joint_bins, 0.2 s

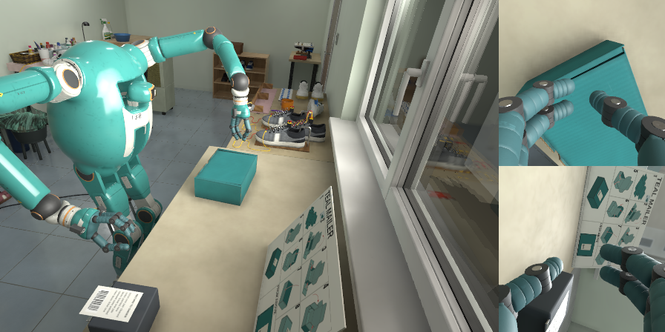R joints 30 99 -89 109 103 53 -26, 393 -512 871, 96 7 -26, 24 24 94, 34, tips 0 -27 145, 12 25 147, -12 25 147. L joints 109 47 -110 86 -71 58 24, 531 133 929, 9 -4 -99, 87 -48 10, 14, tips 0 16 145, 12 -15 146, -12 -15 146. Torso joints 486. Base. Camera 842 -1039 1476, -19 85 -49, 96 26 6

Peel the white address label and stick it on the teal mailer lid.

119 126 128 123 147 145 138 69 128 128 128 128 128 128 128 128 128 128 128 128 128 128 128 128 29 128 128 128 128 128 128 128 128 128 128 128 128 128
